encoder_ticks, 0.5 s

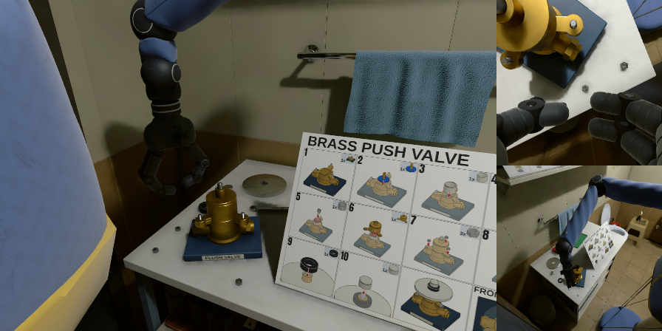R joints 91 4 -118 101 -63 -4 43, 618 133 918, -1 -1 -100, -79 61 0, 20, tips 0 -22 158, 15 20 160, -15 21 160. Torso joints 880. Camera 69 -281 1276, 84 36 -42, 37 -93 -4
3081,2095,710,3192,1330,2005,2536,20,0,-22,158,15,20,160,-15,21,160,880

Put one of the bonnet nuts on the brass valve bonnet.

3077,2074,679,3173,1362,2002,2409,21,0,-22,158,15,21,160,-15,21,160,876
